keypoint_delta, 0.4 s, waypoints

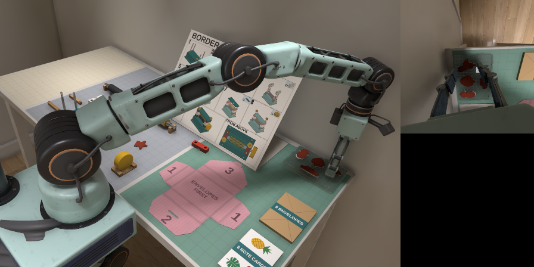R 433 596 691, 0 100 0, -48 0 -88, 60. Base. Camera 641, 5 60 80, 100 -8 0

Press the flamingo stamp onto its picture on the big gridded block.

R500496500480501465519501535 B500500500
